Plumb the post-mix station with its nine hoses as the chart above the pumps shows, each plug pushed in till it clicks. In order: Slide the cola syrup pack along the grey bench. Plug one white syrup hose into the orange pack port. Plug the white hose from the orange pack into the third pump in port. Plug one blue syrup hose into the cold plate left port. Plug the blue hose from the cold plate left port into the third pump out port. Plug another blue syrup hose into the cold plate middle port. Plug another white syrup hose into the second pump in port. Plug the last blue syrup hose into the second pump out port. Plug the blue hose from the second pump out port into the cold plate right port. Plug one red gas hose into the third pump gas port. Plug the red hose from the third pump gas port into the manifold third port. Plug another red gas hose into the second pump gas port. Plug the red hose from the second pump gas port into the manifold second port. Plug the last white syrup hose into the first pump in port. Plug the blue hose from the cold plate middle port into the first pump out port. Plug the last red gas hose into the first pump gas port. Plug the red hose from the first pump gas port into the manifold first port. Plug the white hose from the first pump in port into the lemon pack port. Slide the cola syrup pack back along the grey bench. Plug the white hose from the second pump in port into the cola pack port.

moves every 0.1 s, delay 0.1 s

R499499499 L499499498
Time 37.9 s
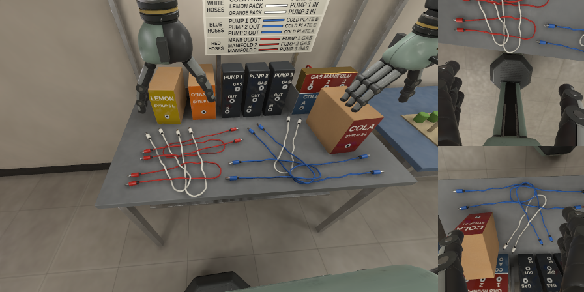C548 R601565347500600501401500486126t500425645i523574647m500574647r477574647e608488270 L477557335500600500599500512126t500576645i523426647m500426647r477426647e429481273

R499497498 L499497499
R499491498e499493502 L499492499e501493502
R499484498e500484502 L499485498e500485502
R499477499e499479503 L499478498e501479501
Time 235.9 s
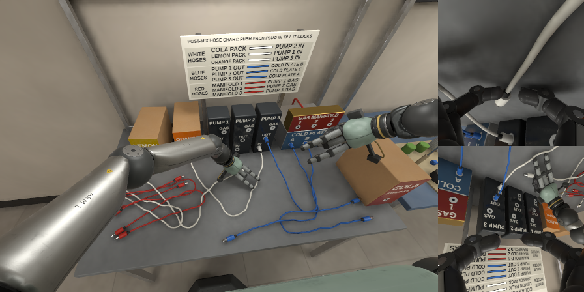C548 R582602349456574550426501433025t500478629i523603629m500521630r477603629e645558246 L524685372541588523432512573017t500518629i523397629m500483630r477397629e450584306

L502500501m500505500
Lt500497500m500505500
L500500499m500505500
Lt500499499m500505497
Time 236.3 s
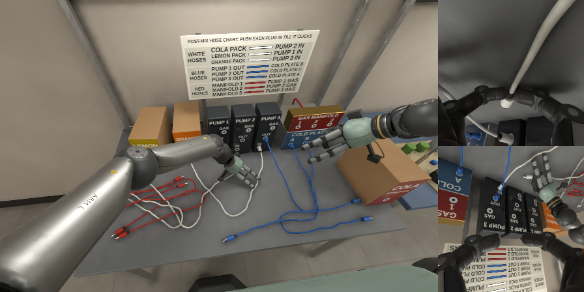C548 R582602349456574550426501433025t500478629i523603629m500521630r477603629e644558246 L525685372541588523432512573006t500513628i523397629m500489631r477397629e452584306

Lt500490494i500503503m500518488r500503502
Lt500483488i500506505m500528477r500506505
Lt500481486i500508507m500530474r500506505
Lt500482488m500528477r500506505
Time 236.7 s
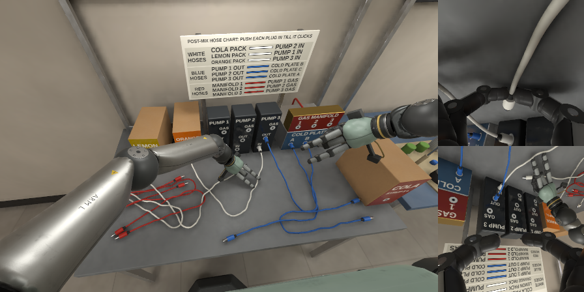C548 R582602349456574550426501433025t500478629i523603629m500521630r477603629e644558246 L525686372541588523432512573002t500511627i523399631m500491630r477400632e453584306

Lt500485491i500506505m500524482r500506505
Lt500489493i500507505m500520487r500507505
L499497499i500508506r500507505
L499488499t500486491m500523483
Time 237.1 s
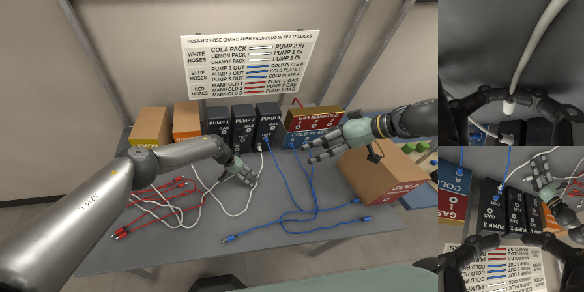C548 R582602349456574550426501433025t500478629i523603629m500521630r477603629e645558246 L525686372541588523433512573002t500511627i523405636m500491630r477407637e453584306

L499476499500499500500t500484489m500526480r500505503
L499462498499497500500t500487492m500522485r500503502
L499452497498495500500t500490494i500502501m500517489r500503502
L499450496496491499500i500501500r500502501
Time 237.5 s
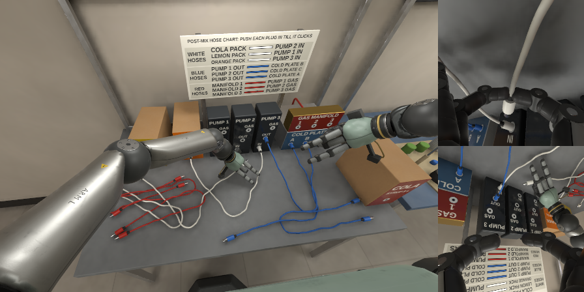C548 R582602349456574550426501433025t500478629i523603629m500521630r477603629e644558245 L525676372540589523431513571002t500511628i523412640m500491630r477414641e447579308

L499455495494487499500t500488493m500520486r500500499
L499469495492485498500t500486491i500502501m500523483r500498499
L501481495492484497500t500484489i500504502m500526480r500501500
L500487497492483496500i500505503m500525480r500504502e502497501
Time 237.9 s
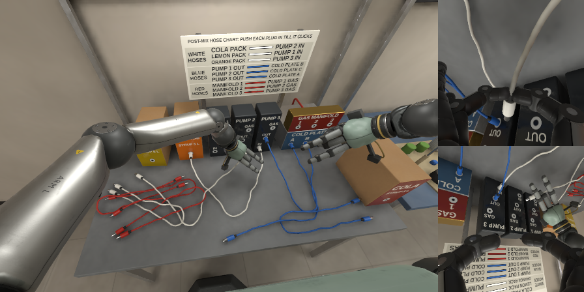C548 R582602349456574550426501433025t500478629i523603629m500521630r477603629e645558246 L525658371538590523420519557001t500511628i523413641m500492630r477414642e442570311

L500489499492482495500t500487492i500506503m500521485r500503502
L500493501493483495500t500491495i500505502m500516490r500504502
L500500501493483494500i500503501r500502501
L501509501493483493500i500502501r500499499
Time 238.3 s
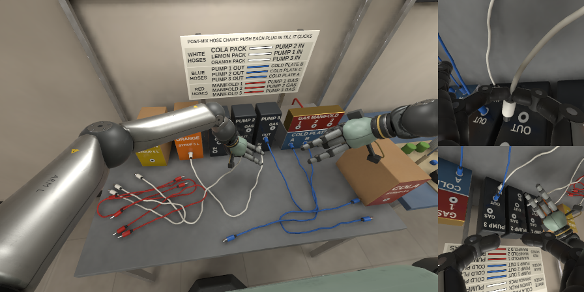C548 R582602349456574550426501433025t500478629i523603629m500521630r477603629e645558246 L526654371538590523410530532001t500511628i523420644m500492631r477417643e441570310

L501517500494484492500t500490494i500502501r500500499
L502524499495484491500
L502528501496484491500i500501500r500502501
L500530505497484491500r500504502
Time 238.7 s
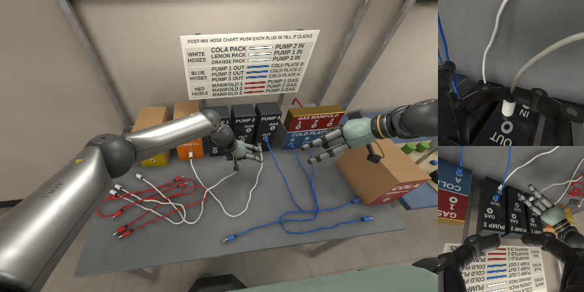C548 R582602349456574550426501433025t500478629i523603629m500521630r477603629e644558246 L527661371543587524410543505001t500511628i523422645m500492631r477419644e440579308

L499531510498485491500
L498525515499490493500t500489493m500518487
L497516516500495496500t500487492m500521485r500501500
L498507510t500485490m500524482
